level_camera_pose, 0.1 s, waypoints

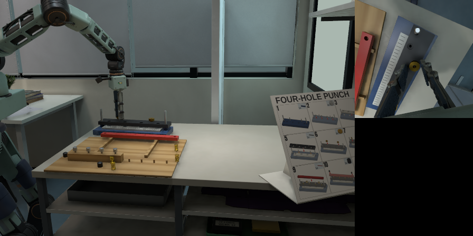R -281 354 1481, 1 100 0, -44 0 90, 35. Base. Camera 439, -1 25 97, 100 2 0
R430588620501600500456500590035 B500500500

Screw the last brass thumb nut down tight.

R430588620500600500456500590000
